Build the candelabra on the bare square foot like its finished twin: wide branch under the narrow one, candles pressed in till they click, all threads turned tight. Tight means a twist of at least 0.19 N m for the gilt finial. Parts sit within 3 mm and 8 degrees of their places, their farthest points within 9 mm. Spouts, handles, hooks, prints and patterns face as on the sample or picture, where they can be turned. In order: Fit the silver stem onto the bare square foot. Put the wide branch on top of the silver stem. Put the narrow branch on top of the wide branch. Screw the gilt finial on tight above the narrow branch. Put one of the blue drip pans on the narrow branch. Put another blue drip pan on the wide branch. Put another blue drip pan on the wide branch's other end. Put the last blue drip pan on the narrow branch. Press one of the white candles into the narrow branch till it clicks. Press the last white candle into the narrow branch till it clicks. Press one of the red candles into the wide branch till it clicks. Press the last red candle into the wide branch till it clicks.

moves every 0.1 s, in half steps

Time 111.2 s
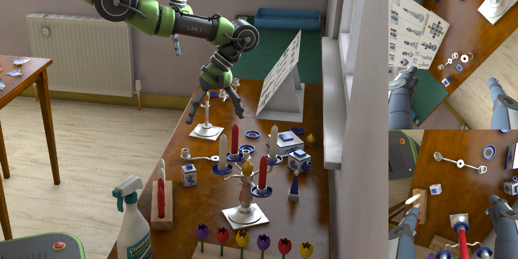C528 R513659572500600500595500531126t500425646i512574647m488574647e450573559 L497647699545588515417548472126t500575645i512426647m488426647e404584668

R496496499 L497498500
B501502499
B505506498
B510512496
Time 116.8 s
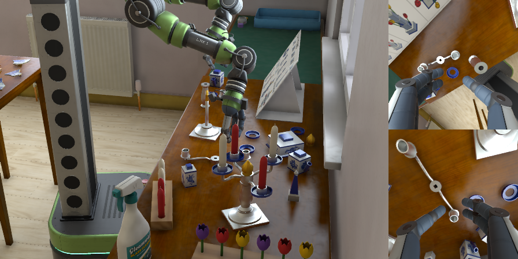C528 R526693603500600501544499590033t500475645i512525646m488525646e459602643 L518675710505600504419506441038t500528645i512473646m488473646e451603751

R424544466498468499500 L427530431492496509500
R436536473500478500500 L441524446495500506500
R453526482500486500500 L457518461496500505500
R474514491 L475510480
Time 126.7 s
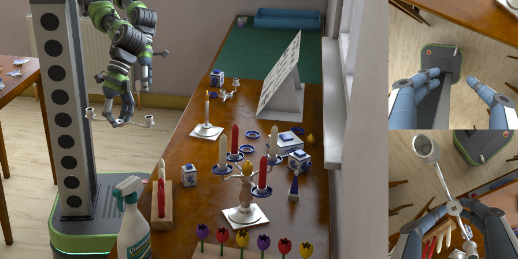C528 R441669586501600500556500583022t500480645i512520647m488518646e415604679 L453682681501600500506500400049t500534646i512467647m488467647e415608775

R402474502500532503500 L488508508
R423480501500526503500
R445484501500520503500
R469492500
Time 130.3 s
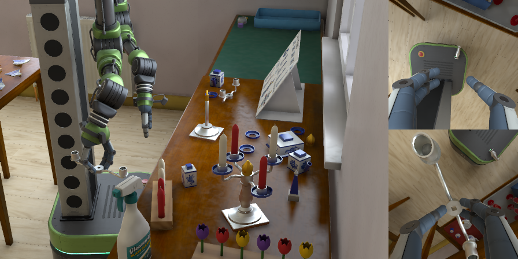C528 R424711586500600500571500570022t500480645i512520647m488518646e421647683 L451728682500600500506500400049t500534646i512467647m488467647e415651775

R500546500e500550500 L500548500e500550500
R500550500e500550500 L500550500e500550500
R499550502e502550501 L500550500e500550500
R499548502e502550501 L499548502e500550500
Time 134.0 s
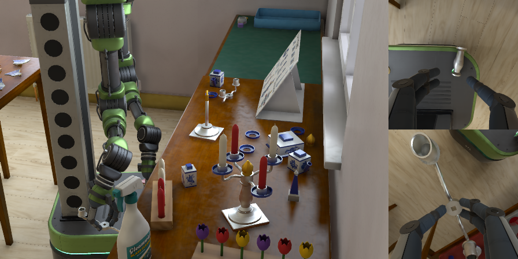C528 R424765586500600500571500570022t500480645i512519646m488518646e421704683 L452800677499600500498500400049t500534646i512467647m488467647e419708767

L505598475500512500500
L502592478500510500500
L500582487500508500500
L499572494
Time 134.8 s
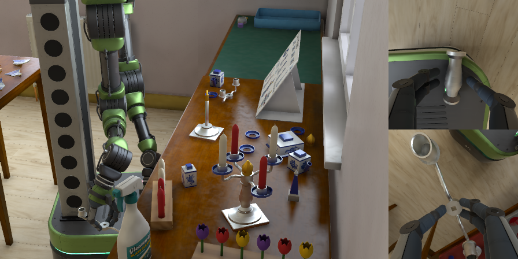C528 R424766586500600500571500570022t500480645i512519646m488518646e421704683 L453824674500600501491500400049t500534646i512467647m488467647e429706746

hold
Lt500496500i500505500m500504500
Lt500495500m500505500
Lt500495500i500505500m500505500
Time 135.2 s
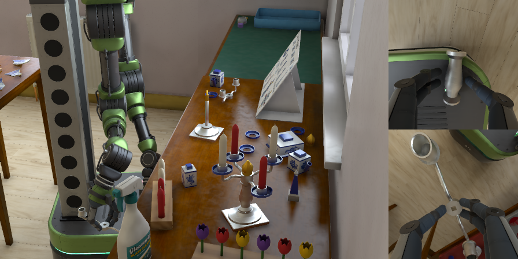C528 R424766586500600500571500570022t500480645i512519646m488518646e421704683 L453824674500600500491500400042t500530646i512471647m488471647e429706745

Lt500495500i500505500m500505500
Lt500495500i500505500m500505500
Lt500495500i500505500m500505500
Lt500495500i500505500m500505500
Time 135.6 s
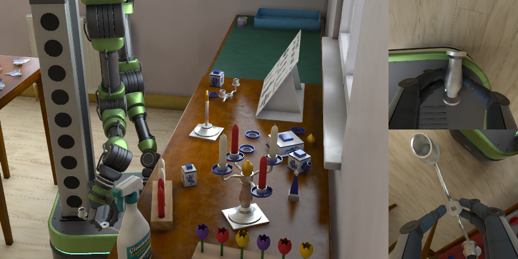C528 R424766586500600500571500570022t500480645i512519646m488518646e421704683 L453824674500600500491500400031t500525646i512476647m488476647e429706745

Lt500495500i500505500m500505500
Lt500501500i500506500m500505500
Lt500495498i500504499m500503499
Lt500487495i500509497m500509497
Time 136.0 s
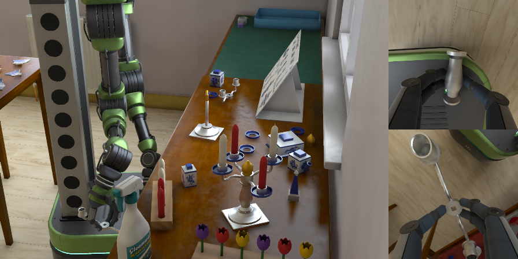C528 R424766586500600500571500570022t500480645i512519646m488518646e421704683 L453824674500600500491500400028t500524646i512479647m488479647e429706745

Lt500478492i500514495m500514495
Lt500478491i500516494m500516494
Li500517494
Lm500517494
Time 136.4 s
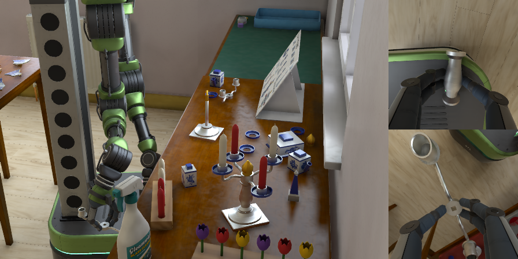C528 R424766586500600500571500570022t500480645i512519646m488518646e421704683 L453824674500600500491500400026t500522645i512479647m488479647e429706745

Lt500480492
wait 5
L501498498
hold
hold
hold
L499480502
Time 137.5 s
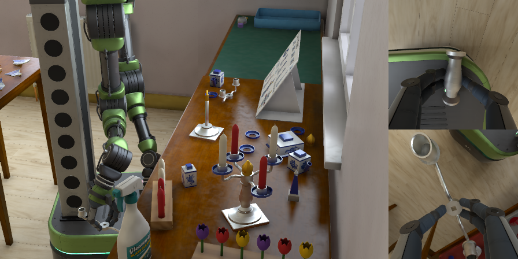C528 R424766586500600500571500570022t500480645i512519646m488518646e421704683 L453824673500600500491500400026t500522645i512479647m488479647e429706745

L499458502
Rt500511496i500489496 L499432504
L499412507
L498398514
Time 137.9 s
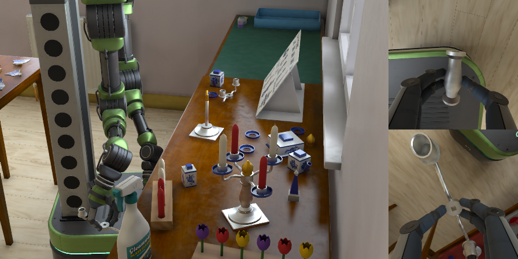C528 R424766586500600500571500570022t500480645i512519646m488518646e421704683 L453814674500600500491500400026t500522645i512479647m488479647e425708755

L498390522t500480493i500518493
L497386526
L495384527
L497392526
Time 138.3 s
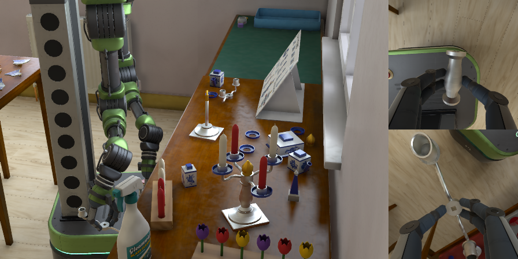C528 R424766586500600500571500570022t500480645i512519646m488518646e421704683 L452794678500600500491500400026t500522645i512479647m488479647e418708768

L496404523
L499426517
L498446512500500500500
L499468507
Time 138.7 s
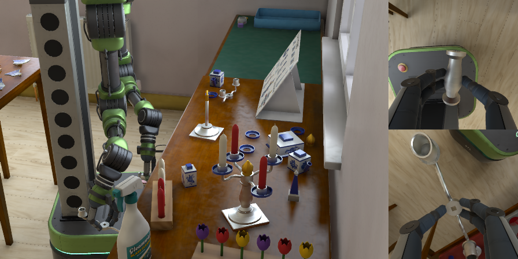C528 R424765586500600500571500570022t500480645i512519646m488518646e421704683 L452780681500600500491500400026t500522645i512479647m488479647e415708774

hold
hold
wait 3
L497500500
hold
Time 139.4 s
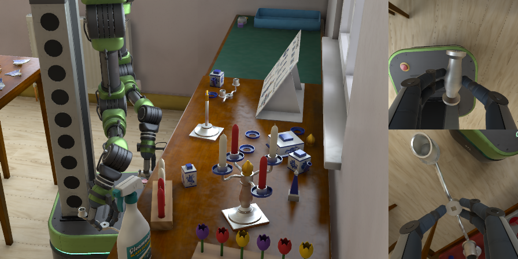C528 R424765586500600500571500570022t500480645i512519646m488518646e421704683 L452778682500600500491500400026t500522645i512479647m488479647e415708775

hold
L500500500
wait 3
R500496500 L500496500
R500488500e500490500 L500486500e500490500
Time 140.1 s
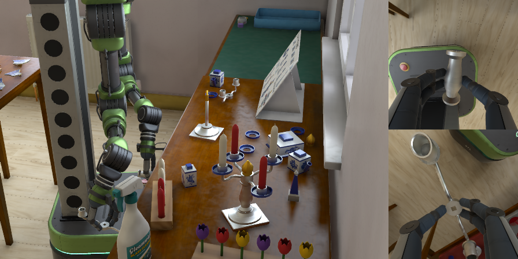C528 R424765586500600500571500570022t500480645i512519646m488518646e421704683 L452778682500600500491500400026t500522645i512479647m488479647e415708775

R500474500e500476500 L500474500e500476500
R499460502e502460501 L499460502e500460500
R499448502e502452501 L499450502e499452502
R499438502e502450501 L499438502e499450502
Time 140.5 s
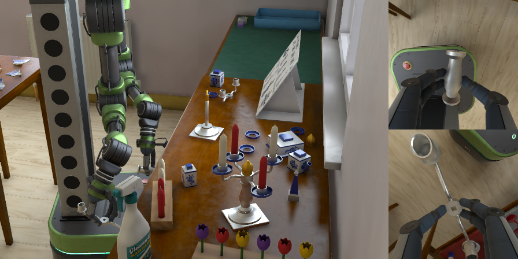C528 R424759586500600500571500570022t500480645i512519646m488518646e421698683 L452772682500600500491500400026t500522645i512479647m488479647e415702775

R500438500e500450500 L500438500e499450502
R500442500e500450500 L500442500e499450502
R500448500e500450500 L499448502e500450500
R499448502e502450501 L499448502e500450500
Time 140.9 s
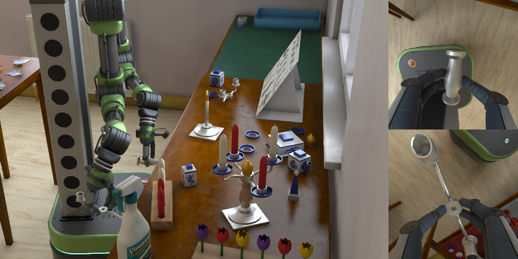C528 R425749586500600500571500570022t500480645i512519646m488518646e421689683 L452761682500600500491500400026t500522645i512479647m488479647e414693775

R499452502e502450501 L499452502e500450500
R499450502e502450501 L500450500e500450500
R500450500e500450500 L500450500e500450500
R500448500e500450500 L500448500e500450500
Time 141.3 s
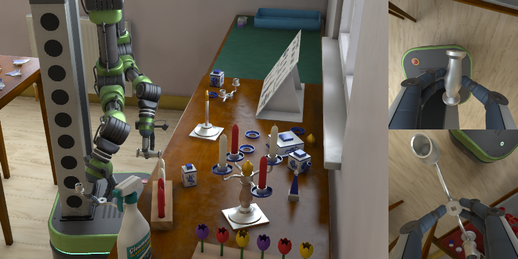C528 R424740586500600500571500570022t500480645i512519646m488518646e421680683 L452752682500600500491500400026t500522645i512479647m488479647e414684775

R500450500e500450500 L500450500e500450500
R499448502e500450500 L500448500e500450500
R499448502e502450501 L499450502e500450500
R499448502e502450501 L499448502e500450500
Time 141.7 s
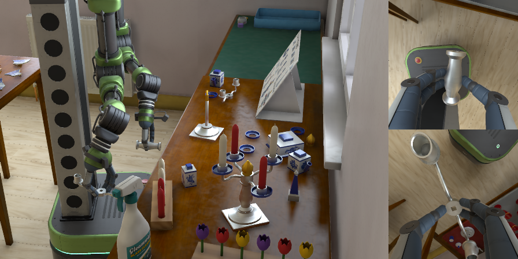C528 R424731586500600500571500570022t500480645i512519646m488518646e421671683 L452743682500600500491500400026t500522645i512479647m488479647e414675775

R500450500e500450500 L499450502e500450500
R500454500e500450500 L500454500e500450500
R498462499e501450498 L500462500e501450498
R497474500e500466500 L500474500e501466498
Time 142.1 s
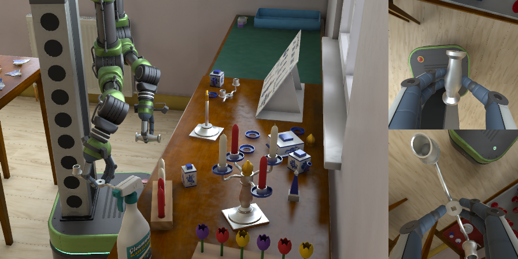C528 R425723586500600500571500570022t500480645i512519646m488518646e421662683 L452735682500600500491500400026t500522645i512479647m488479647e415666775

Lt500481493m500518493
hold
hold
R513482500498496499500t500514495i500487495m500490497 L504486495494504495500
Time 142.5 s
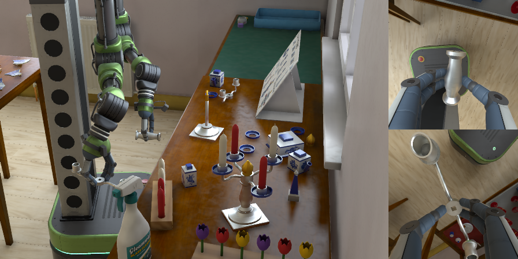C528 R424721586500600500571500570022t500480645i512519646m488518646e421660683 L452734682500600500491500400026t500522645i512479647m488479646e415664775

R527464502498490499500t500519492i500483493m500486495 L507474488488508490500
R541442503500484500500 L515458479482514485500
R553426505500480500500t500520492i500482493m500485495 L520446473477518481500
R566414508501476498500 L527436468474520475500
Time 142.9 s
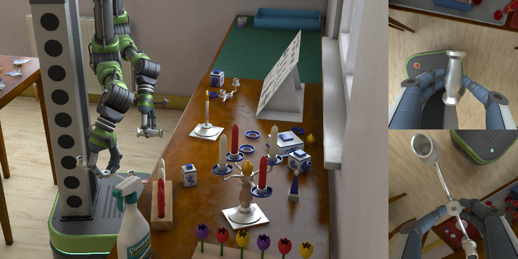C528 R430715586500600500566501575021t500480645i512519646m488518646e418659683 L454729679506600492485493401026t500522645i512479647m488479646e413663777

R575410510501472498500 L531430466470520470500
R582412517501468498500 L532426464470518467500
R586418525500466500500 L534422466470518467500
R591426534500464500500 L534418466471516466500
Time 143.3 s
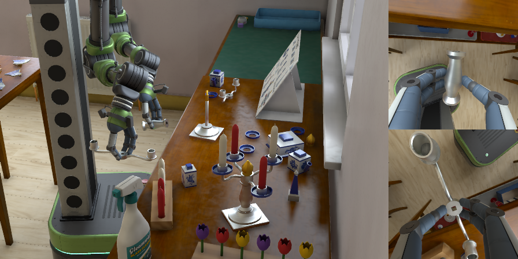C528 R445697589500600499550501587021t500480645i512519646m488518646e413660678 L461715671523593470469478407026t500522645i512479647m488479646e412663780

R595436542501460498500 L535416467471514466500
R597448549501458498500 L536414470473512464500
R596458554501458498500 L536412473473512464500
R592470558501458498500 L536408475474510463500
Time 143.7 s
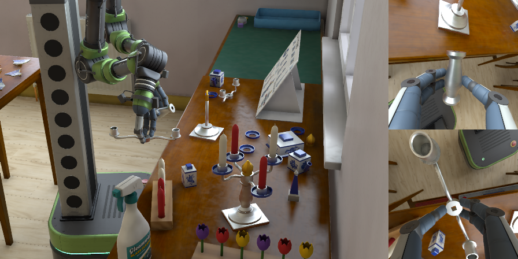C528 R463688597500600499526501596021t500480645i512519646m488518646e409661670 L468699665539579453456471415026t500522645i512479647m488479646e410662781

R589480561501458498500 L536404478475508461500
R581488559501462498500 L538402480475506461500
R570494556501466498500 L541402482474504460500
R555498546501472498500 L543402483475502458500
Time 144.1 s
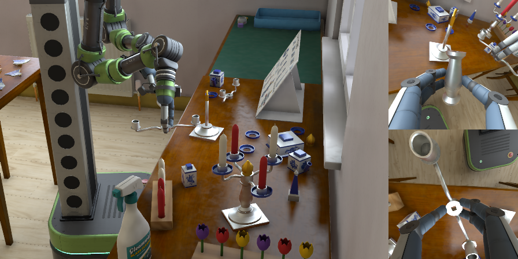C528 R478685608500600499502501600021t500480645i512519646m488518646e408662663 L475682661553559440445470422026t500522645i512479647m488479646e410662781

R540498533501480498500 L544402485478498458500
R523498519501488498500 L547402484478496458500
L550406484481496458500
L554414482481494458500
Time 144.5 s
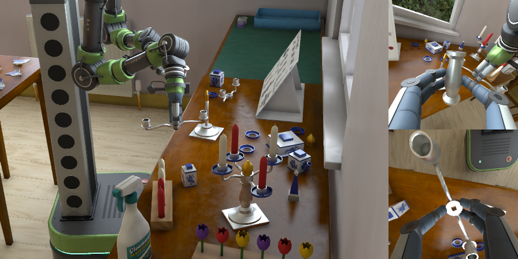C528 R483685612500600500493500600021t500480645i512519646m488518646e409663661 L484664657567535434439475425026t500522645i512479647m488479646e411663778

L558420481482492456500
L563438474487490456500
L568458468493488455500
L569492461499488460500
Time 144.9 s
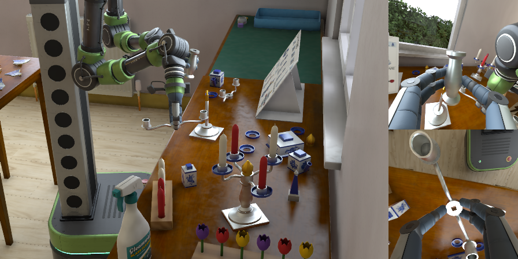C528 R483685612501600500493500600021t500480645i512519646m488518646e409663661 L496652653576509436438485423026t500522645i512479647m488479646e415664771

L567522457505488465500
L550538461508490475500
L534538471508494484500
L516524484
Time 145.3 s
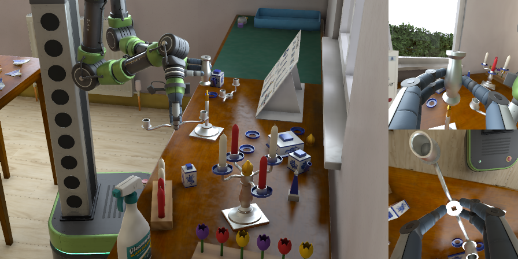C528 R484685612501600500493500600021t500480645i512519646m488518646e409663661 L506656646581498441441498419026t500522645i512479647m488479646e421665763

hold
hold
hold
Lt500481494i500518492
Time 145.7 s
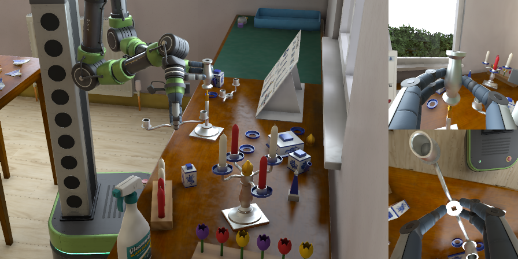C528 R483685612501600500493500600021t500480645i512519646m488518646e409663661 L507658645581498441441500419026t500522645i512479647m488479646e422665762

hold
hold
R496496502 L496496502
hold
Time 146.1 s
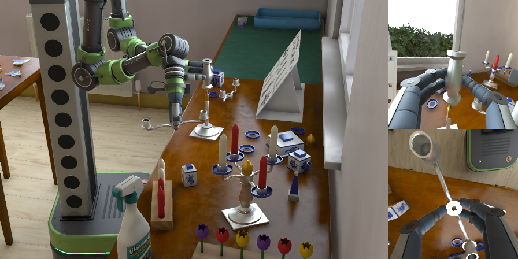C528 R483685612501600500493500600021t500480645i512519646m488518646e409663661 L507658645581498441441500419026t500523646i512480646m488480646e422665762

hold
hold
L499506504
L501514506502500501500
L501518506
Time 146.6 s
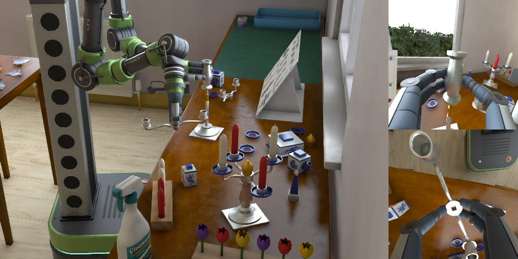C528 R483685612501600500493500600021t500480645i512519646m488518646e409662661 L507659645581498441441500419026t500523646i512480646m488480646e422665762

L499516502t500479492i500516494m500516494
L497518500
L497524500
L499534502
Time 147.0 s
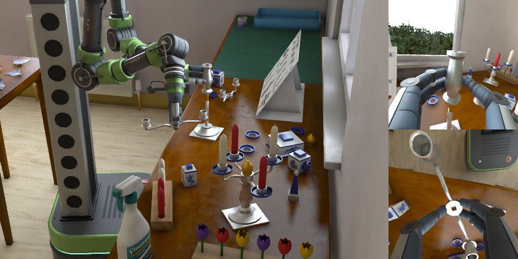C528 R483685612501600500493500600021t500480645i512519646m488518646e409662661 L507663645581499441441500419026t500523645i512480646m488480646e422665762

L499542502
L499548502
L499552502
L496562502
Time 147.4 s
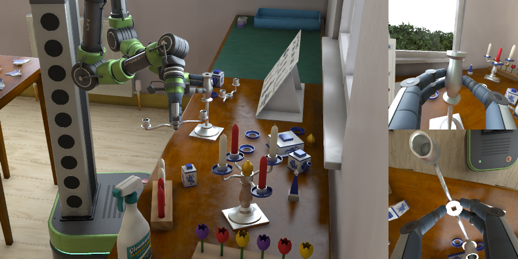C528 R483685612501600500493500600021t500480645i512519646m488518646e409662661 L507671645581499441441500419026t500523645i512480646m488480646e422665762

L496570502
L497578500
L499576502
L499566502
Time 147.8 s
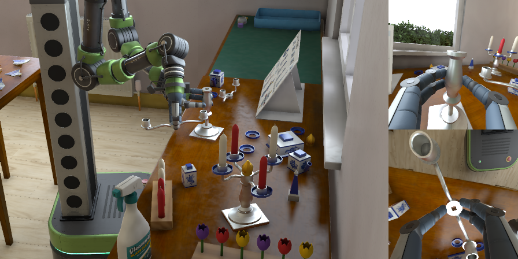C528 R483685612501600500493500600021t500480645i512519646m488518646e409662661 L507685645581499441441500419026t500523645i512480646m488480646e423664760

Rt500519493m500484494 L499554502
L497538500
L499526502
L497514503
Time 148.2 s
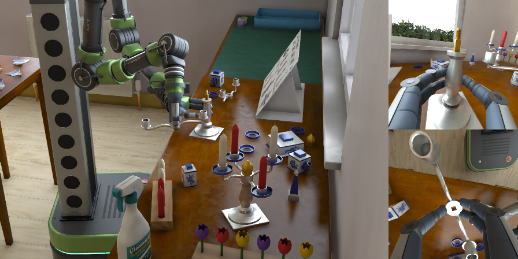C528 R483685612501600500493500600021t500480645i512519646m488517646e409662661 L507693645581499441441500419026t500523645i512480646m488480646e425664758

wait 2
L497500500
hold
R500496503t500518493i500483493m500486494 Lt500484495i500512496m500512496
R511482506500494500500t500516494i500485494m500487495 L499500502t500495499i500504499m500504499
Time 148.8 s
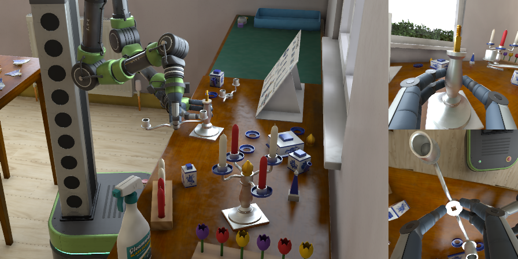C528 R483685612501600500493500600021t500480645i512519646m488517646e409662661 L507694645581499441441500419026t500523645i512480646m488480646e425664758

R522462511500488500500t500514495i500486495m500488495 L499498504t500501500i500499500m500499500
R538440516500478500500t500513496i500487495m500489496 Lt500502500i500498500m500498500
R550424521500470500500m500490496 L496498505t500503500i500497500m500497500
R559414529500464500500t500512496i500488496 L481494513t500504500i500496500m500496500
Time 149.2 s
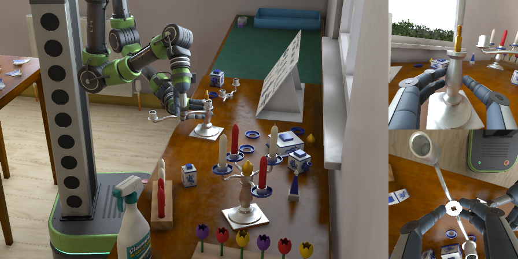C528 R489676614500600500481500598021t500480645i512519646m488517646e416664657 L507694646581499441441500419031t500526646i512477646m488477646e425664758

R564410535500460500500 L465486523497500500500i500496500m500496500
R565416541500458500500m500491497 L451462524493504502500
R562430547500456500500 L448440519488510508500i500498500m500498500
R556458557500456500500t500512496i500489496 L450428513485518518500
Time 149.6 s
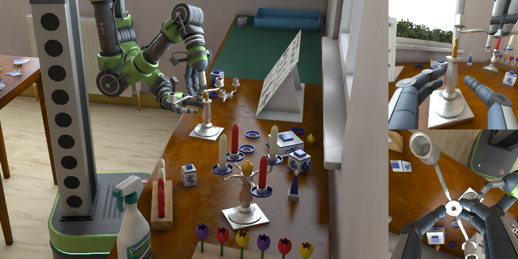C528 R501662621500600500457500590021t500479645i512519646m488517646e432664652 L500689649580499439439496421038t500529646i512474646m488474646e419665765

R549484567500456500500 L454432511486524530500i500499501m500499501
R539504575500458500500 L466448516492524538500
R530514580501458498500 L482466524499522541500m500499500
R523516579501462498500 L505482535507514545500
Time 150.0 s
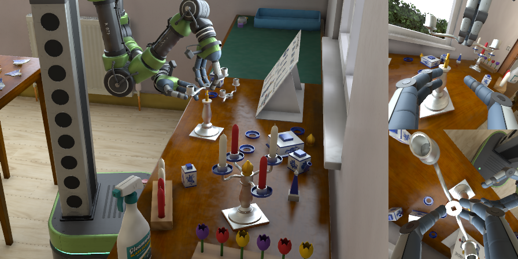C528 R510661634500600499434500575021t500479645i512519646m488517646e436664653 L494679652569511429432478430040t500529646i512472647m488473647e415664771

R518518572501466498500 L528494547513504547500
R513514560500472500500 L552504559516494550500
R508512546500478500500 L570512569520486551500
R504506527 L581516578523478553500
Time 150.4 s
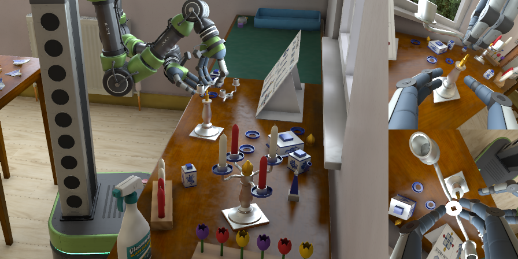C528 R513664645500600499421500562021t500479645i512519646m488517646e434664654 L502680661563537431441465427040t500529646i512473647m488472646e413664770

L586520584523472553500
L588520589523466553500
R497498500501500498500 L585520592522460552500
L582516595520456551500
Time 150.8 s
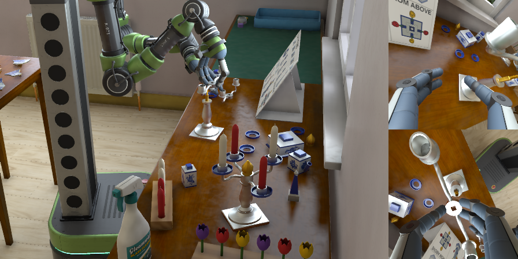C528 R513664646500600499420500560021t500479645i512519646m488517646e433664654 L517684677557566450468462413040t500529646i512473647m488472646e418665765

L577514598517452551500
L572512601516448550500
L565512603513444550500
L553514602512442549500
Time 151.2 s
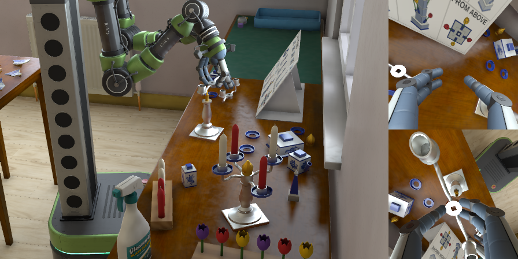C528 R513664646500600500420500560021t500479645i512519646m488517646e433664654 L531687696544586474508467406040t500529646i512473647m488472646e427664760

L545516600510440547500
L533520592508440546500
L518528585510442545500
L499538570508446543500
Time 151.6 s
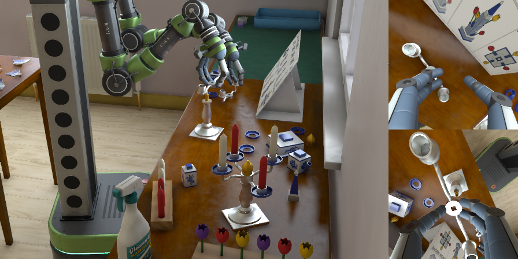C528 R513664646500600500420500560021t500479645i512519646m488517646e433664654 L538691713523597491549481415040t500529646i512473647m488472646e436663758

L482546553508452540500
L473542532507462532500
L469536518508474525500
L476522506504486514500
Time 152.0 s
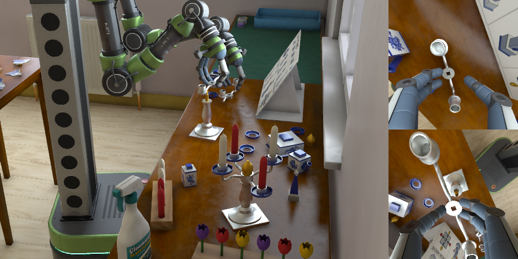C528 R513664646500600500420500560021t500479645i512519646m488517646e433664654 L534699721503600499571498430040t500529646i512473647m488472646e439663758

hold
hold
hold
R487502494500498500500 L497516500
